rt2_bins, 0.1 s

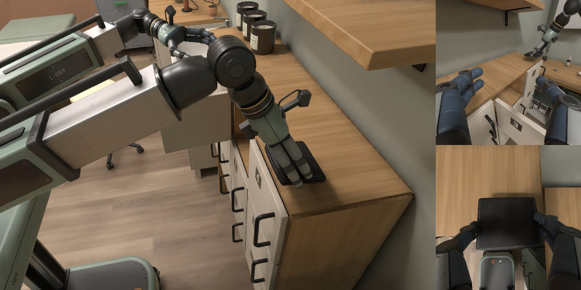R 714 -141 1167, 47 -3 -88, 3 -100 5, 95, tips 0 -58 146, 12 51 147, -12 58 147. L 599 267 1229, 65 -75 -15, -76 -65 -3, 91, tips 0 57 146, 12 -51 147, -12 -51 147. Camera 517 -519 1576, 11 73 -67, 98 -18 -4

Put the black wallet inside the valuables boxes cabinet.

0 119 143 129 127 130 130 92 128 128 128 128 128 128 128 128 128 128 128 128 131 130 126 103 128 126 128 128 130 128 128 130 128
